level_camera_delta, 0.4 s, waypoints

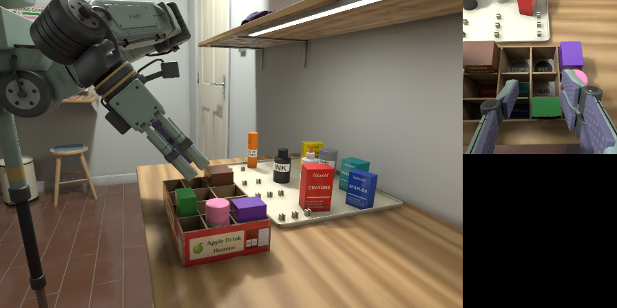R -69 136 468, 60 77 20, 31 0 -95, 50. Base. Camera 1082, 0 26 97, 100 -2 0

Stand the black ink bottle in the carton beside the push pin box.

R584499615498523511497 B500500500
